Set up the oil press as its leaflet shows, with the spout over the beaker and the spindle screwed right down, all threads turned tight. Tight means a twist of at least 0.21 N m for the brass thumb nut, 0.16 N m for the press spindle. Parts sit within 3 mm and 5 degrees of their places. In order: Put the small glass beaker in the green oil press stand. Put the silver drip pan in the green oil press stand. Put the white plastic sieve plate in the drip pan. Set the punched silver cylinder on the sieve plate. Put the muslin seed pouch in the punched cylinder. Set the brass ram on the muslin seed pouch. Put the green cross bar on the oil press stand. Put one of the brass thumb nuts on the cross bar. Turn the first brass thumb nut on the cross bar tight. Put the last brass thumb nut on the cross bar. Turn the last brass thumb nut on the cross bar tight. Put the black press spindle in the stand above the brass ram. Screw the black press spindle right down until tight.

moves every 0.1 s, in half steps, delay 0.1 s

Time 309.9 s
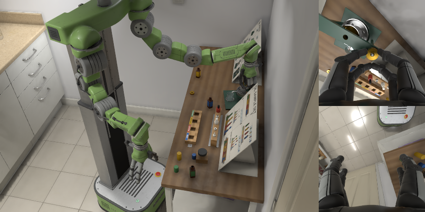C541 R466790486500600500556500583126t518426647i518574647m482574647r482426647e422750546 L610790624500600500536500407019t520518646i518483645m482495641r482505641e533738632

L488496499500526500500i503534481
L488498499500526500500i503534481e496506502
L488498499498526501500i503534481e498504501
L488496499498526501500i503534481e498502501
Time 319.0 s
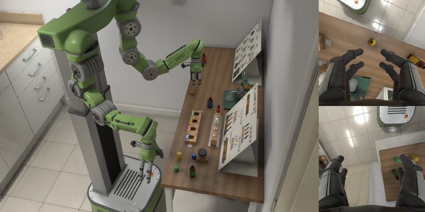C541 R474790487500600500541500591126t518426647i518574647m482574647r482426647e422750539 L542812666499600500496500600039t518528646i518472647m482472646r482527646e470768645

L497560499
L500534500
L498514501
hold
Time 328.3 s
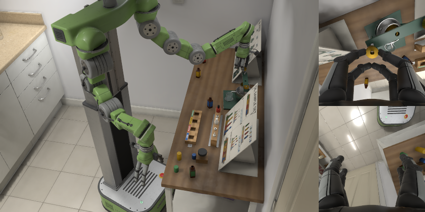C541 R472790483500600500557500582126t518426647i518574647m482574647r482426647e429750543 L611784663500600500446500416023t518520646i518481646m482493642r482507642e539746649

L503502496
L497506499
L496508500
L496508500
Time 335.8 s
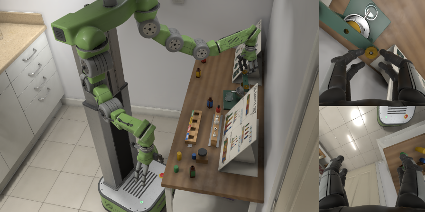C541 R472790483500600500557500582126t518426647i518574647m482574647r482426647e429750543 L618789663500600500426500567034t518525647i518475646m482475646r482525646e544739649

L482496509500390500500
L480498505500388500500
L481498503500388500500
L480498501500392500500
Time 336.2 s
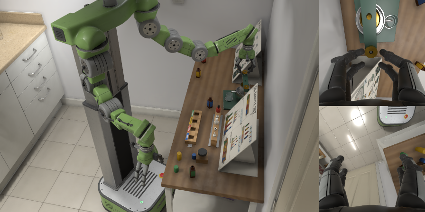C541 R472790483500600500557500582126t518426647i518574647m482574647r482426647e429750543 L616789664500600500400500501034t518525647i518475646m482475646r482525646e541742650

L483498497500412500500
L487498497500438500500
L492498497500466500500
L495498498500488500500
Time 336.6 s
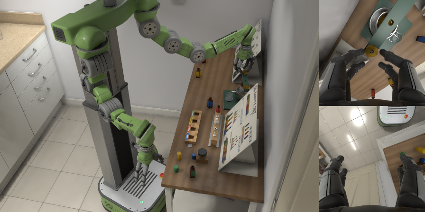C541 R472790483500600500557500582126t518426647i518574647m482574647r482426647e429750543 L613789664500600500412500453034t518525647i518475646m482475646r482525646e540744649

hold
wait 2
L499498498500502500500t500494499i500505500m500504500r500496500
L500498500500504500500
L500498500500508500500t500494500m500504500r500496500
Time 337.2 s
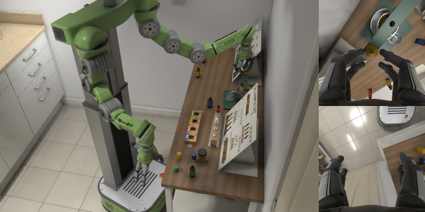C541 R472790483500600500557500582126t518426647i518574647m482574647r482426647e429750543 L614789663500600500411500454030t518523647i518477646m482477646r482524646e540744649

L500498500500516500500t500499500i500505500m500504500r500496500
L503498501500536500500t500501500i500499500m500504500r500496500
L505498502500560500500t500497499i500505499m500503499r500497499
L510498502499584498500t500491497i500511496m500508497r500491497
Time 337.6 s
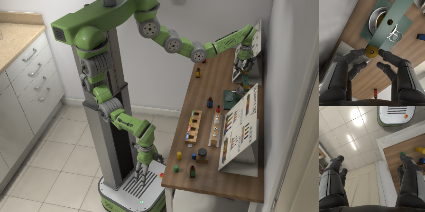C541 R472790483500600500557500582126t518426647i518574647m482574647r482426647e429750543 L615789664500600500404499472027t518522647i518478647m482481646r482519646e541742650

L513498500501602497500t500487496i500518494m500514495r500486495
L513496496502608499500i500518493
L512496492500610500500t500488496i500518494m500509497r500491497
L510496488500612500500
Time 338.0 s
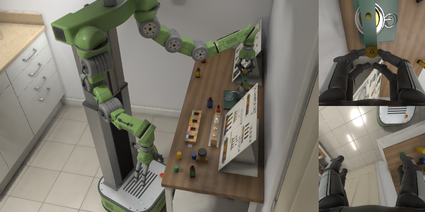C541 R472790483500600500557500582126t518426647i518574647m482574647r482426647e429750543 L618789664500600500411500545023t518519646i518480646m482493642r482507642e543739649

L507496487500612500500r500497499
L504496485500610500500
L500496482499610498500
L496496482499610498500
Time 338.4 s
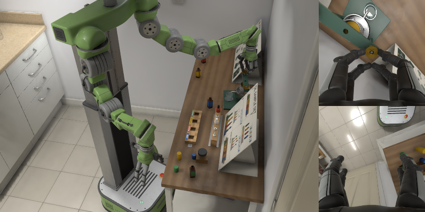C541 R472790483500600500557500582126t518426647i518574647m482574647r482426647e429750543 L620789660500600500483500599023t518519646i518480647m482493642r482507642e545737648

L494496483500610500500
L489498483500612500500e496508493
L486498485502612499500e492514493
L483496488502610499500e490512494
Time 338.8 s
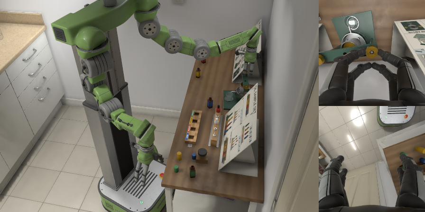C541 R472790483500600500557500582126t518426647i518574647m482574647r482426647e429750543 L620789657500600500553500585023t518519646i518480646m482493642r482507642e544739646

L482496491500610500500t500489496i500517494m500502499r500499499e491508496
L479498495500610500500e491512496
L479498497500610500500i500516494m500501499
L479498502500612500500
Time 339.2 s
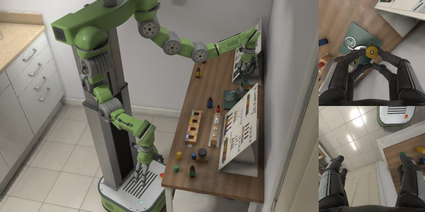C541 R472790483500600500557500582126t518426647i518574647m482574647r482426647e429750543 L617789655500600500598500520023t518519646i518480646m482493642r482507642e541742645

L480498505502612499500m500502500
L482498509502610499500t500488496i500517494r500497500
L481496512503610501500m500503499r500497499
L485496514501610502500
